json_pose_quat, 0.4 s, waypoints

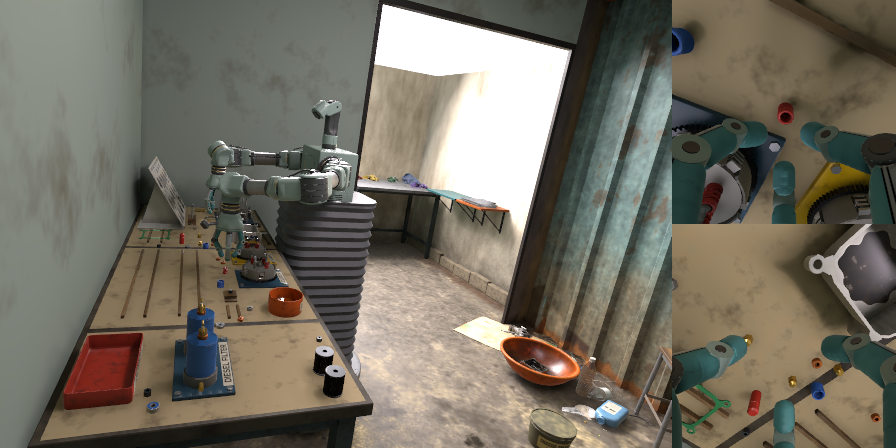R 481 -19 133, 0 0 -100, -31 95 0, 63, tips 0 -40 147, 34 20 147, -34 20 147. L 461 371 68, -1 0 -100, 81 -58 -1, 30, tips 0 23 146, 20 -11 146, -20 -11 146. Base. Camera 602 1723 550, -35 -91 -24, -94 32 13
{"right": {"position": [0.481, -0.019, 0.133], "rotation": [0.001, -0.158, 0.987, 0.000], "gripper": 0.063, "thumb": [0.000, -0.040, 0.147], "index": [0.034, 0.020, 0.147], "middle": [-0.034, 0.020, 0.147]}, "left": {"position": [0.461, 0.371, 0.068], "rotation": [0.002, -0.889, -0.458, 0.004], "gripper": 0.030, "thumb": [0.000, 0.023, 0.146], "index": [0.020, -0.011, 0.146], "middle": [-0.020, -0.011, 0.146]}, "base": [0.000, 0.000, 0.000]}

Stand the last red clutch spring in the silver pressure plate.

{"right": {"thumb": [0.000, -0.039, 0.147], "index": [0.034, 0.020, 0.146]}, "left": {"position": [0.466, 0.370, 0.022], "rotation": [0.001, -0.836, -0.549, -0.002], "thumb": [0.000, 0.022, 0.146], "index": [0.020, -0.011, 0.147], "middle": [-0.019, -0.011, 0.146]}}
